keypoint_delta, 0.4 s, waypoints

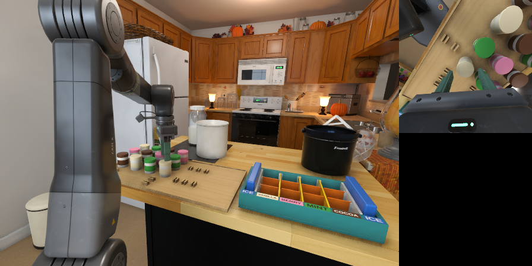R -127 245 705, 0 100 0, -36 0 93, 60. Base. Camera 337, 0 22 98, 100 -2 0

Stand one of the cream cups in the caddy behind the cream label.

R500528500 B500500500
